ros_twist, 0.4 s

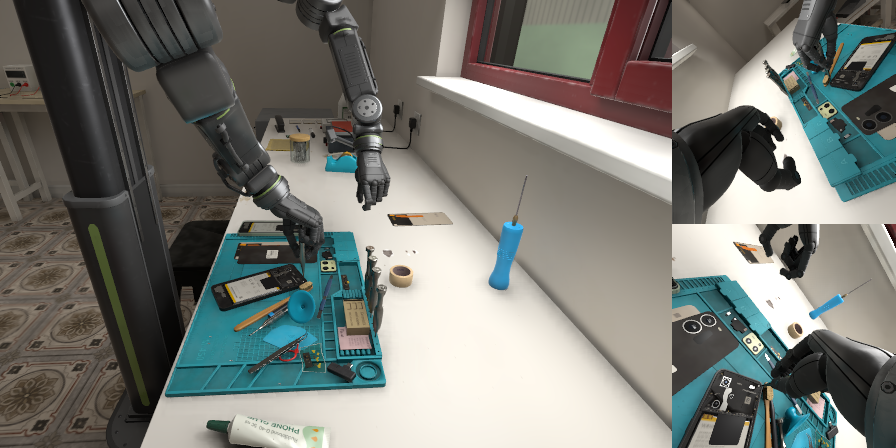R 308 -211 821, 0 -11 -99, 99 14 -2, 0, tips 12 30 105, 19 39 104, 5 46 105, -8 35 52, -18 33 47. L 434 -70 845, -6 0 -100, -13 99 1, 14, tips 14 -21 91, 14 -59 92, 5 -37 63, -8 -33 55, -18 -33 50. Base. Camera 324 -808 1180, 6 89 -45, 100 -6 2

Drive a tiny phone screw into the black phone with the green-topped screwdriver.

right_twist: {linear: {x: 0.007, y: -0.002, z: -0.001}, angular: {x: 0.00, y: -0.01, z: -0.85}}
right_gripper: {position: 0.000}
right_thumb: {thumb_x: 0.000, thumb_y: 0.000, thumb_z: 0.000}
right_index: {index_x: 0.000, index_y: 0.000, index_z: 0.000}
right_middle: {middle_x: 0.000, middle_y: 0.000, middle_z: 0.000}
right_ring: {ring_x: 0.000, ring_y: 0.000, ring_z: 0.000}
right_little: {little_x: 0.000, little_y: 0.000, little_z: 0.000}
left_twist: {linear: {x: 0.000, y: 0.000, z: 0.000}, angular: {x: 0.00, y: 0.00, z: 0.00}}
left_gripper: {position: 0.014}
left_thumb: {thumb_x: 0.000, thumb_y: 0.000, thumb_z: 0.000}
left_index: {index_x: 0.000, index_y: 0.000, index_z: 0.000}
left_middle: {middle_x: 0.000, middle_y: 0.000, middle_z: 0.000}
left_ring: {ring_x: 0.000, ring_y: 0.000, ring_z: 0.000}
left_little: {little_x: 0.000, little_y: 0.000, little_z: 0.000}
cmd_vel: {linear: {x: 0.000, y: 0.000}, angular: {z: 0.000}}
